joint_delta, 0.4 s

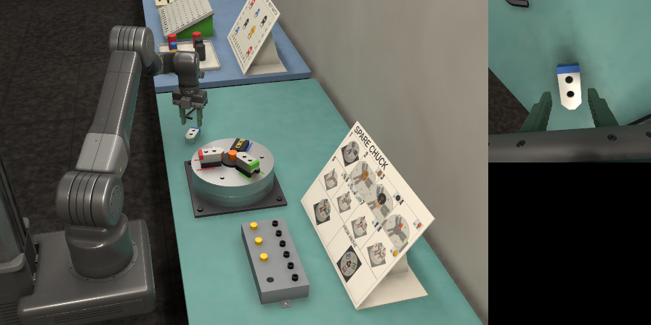R joints -70 70 44 0 66 8, 362 634 70, 0 0 -100, 88 -48 0, 48. Torso joints 509. Base. Camera 195 -969 1051, 17 79 -59, 98 -22 0

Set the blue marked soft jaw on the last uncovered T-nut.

R501521498500481499500 B500500500
